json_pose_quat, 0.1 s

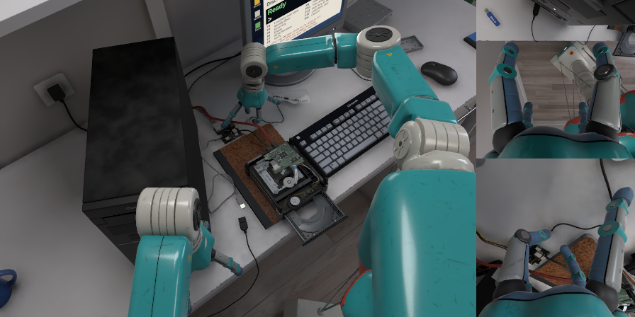R 405 -571 35, 7 1 -100, -61 79 -3, 25, tips 0 -19 123, 92 0 112, 0 19 123, -92 0 113. L 417 -46 275, 0 0 -100, 0 -100 0, 126, tips 0 73 123, 73 0 123, 0 -73 123, -73 0 123. Camera 269 138 937, 14 -52 -84, -99 -16 -7
{"right": {"position": [0.405, -0.571, 0.035], "rotation": [0.035, -0.324, 0.945, -0.005], "gripper": 0.025, "thumb": [0.000, -0.019, 0.123], "index": [0.092, 0.000, 0.112], "middle": [0.000, 0.019, 0.123], "ring": [-0.092, 0.000, 0.113]}, "left": {"position": [0.417, -0.046, 0.275], "rotation": [0.000, -1.000, -0.001, 0.001], "gripper": 0.126, "thumb": [0.000, 0.073, 0.123], "index": [0.073, 0.000, 0.123], "middle": [0.000, -0.073, 0.123], "ring": [-0.073, 0.000, 0.123]}}

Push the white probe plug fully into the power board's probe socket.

{"right": {"position": [0.406, -0.571, 0.033], "thumb": [0.000, -0.020, 0.123], "index": [0.096, 0.000, 0.108], "ring": [-0.095, 0.000, 0.109]}, "left": {"position": [0.416, -0.046, 0.275]}}
